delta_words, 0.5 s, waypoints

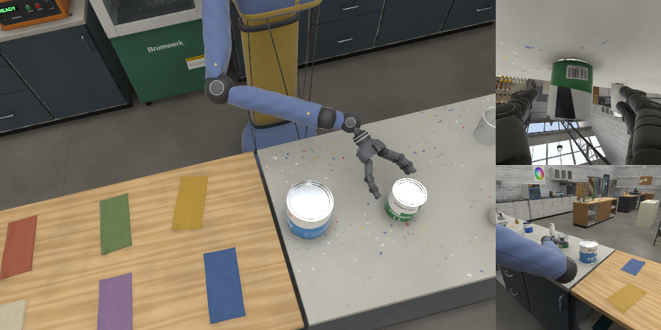R 427 1124 658, 52 43 -74, 82 0 57, 145, tips 0 -85 177, 15 83 178, -15 83 178. Camera 1210, -8 83 56, 100 9 0

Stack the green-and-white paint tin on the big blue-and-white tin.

R right 18 down 24 near 56 tipaway 0 close 22t500514502i500491502m500491502
